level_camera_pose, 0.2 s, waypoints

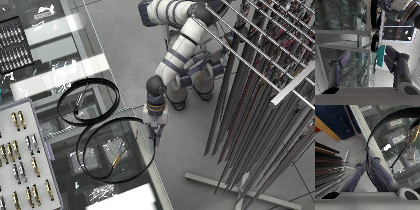R -32 1525 544, -4 85 -53, -100 0 7, 3. L 90 1504 826, -83 31 -46, -27 -95 -15, 91. Camera 1559, -1 91 41, 100 1 0
R492881386496585447400500507003 L523876456417531454473405485091

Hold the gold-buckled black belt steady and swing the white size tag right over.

R492881386496585447400500507000
